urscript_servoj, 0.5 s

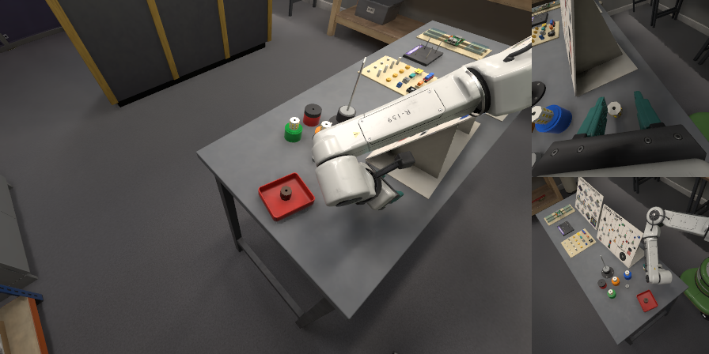R joints 68 89 -127 120 -131 109 160, 584 -269 70, -13 -79 -60, -99 16 0, 48. Torso joints 453. Base. Head -36 54. Camera 502 152 545, 48 -34 -81, -59 -81 0
servoj([1.1864, 1.5499, -2.2209, 2.0937, -2.2817, 1.9054, 2.7872])
rq_move(123)
set_torso([0.453])
set_base([0.000, 0.000, 0.0000])
set_head([-0.6273, 0.9430])

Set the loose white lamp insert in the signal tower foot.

servoj([1.1298, 1.5278, -2.1850, 2.0443, -2.2571, 1.9247, 2.7784])
set_base([0.000, 0.000, 0.0001])
set_head([-0.6258, 0.9430])
